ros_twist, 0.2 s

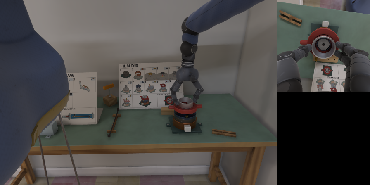R 634 -529 977, -1 -1 -100, -18 98 0, 71, tips 0 -49 176, 15 45 178, -15 44 178. Base. Camera -254 -434 1410, 90 15 -41, 15 -99 -4

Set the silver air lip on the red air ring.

twist: {linear: {x: 0.001, y: -0.001, z: -0.021}, angular: {x: 0.00, y: 0.00, z: 0.00}}
gripper: {position: 0.056}
thumb: {thumb_x: 0.000, thumb_y: 0.000, thumb_z: 0.000}
index: {index_x: 0.000, index_y: 0.000, index_z: 0.000}
middle: {middle_x: 0.000, middle_y: 0.000, middle_z: 0.000}
cmd_vel: {linear: {x: 0.000, y: 0.000}, angular: {z: 0.00}}
